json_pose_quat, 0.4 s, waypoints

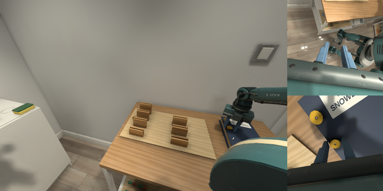R 260 -665 836, -1 0 -100, -93 -38 1, 34. L 399 208 1132, -6 -56 -83, -91 -32 27, 32. Base. Head -28 30. Camera 109 -43 1282, 76 -41 -50, -48 -88 0
{"right": {"position": [0.260, -0.665, 0.836], "rotation": [0.004, 0.830, -0.557, -0.002], "gripper": 0.034}, "left": {"position": [0.399, 0.208, 1.132], "rotation": [0.260, 0.800, -0.523, 0.136], "gripper": 0.032}, "base": [0.000, 0.000, 0.000], "head": [-0.497, 0.520]}

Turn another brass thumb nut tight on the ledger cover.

{"right": {"position": [0.260, -0.665, 0.837], "rotation": [0.003, 0.994, -0.111, -0.002]}}
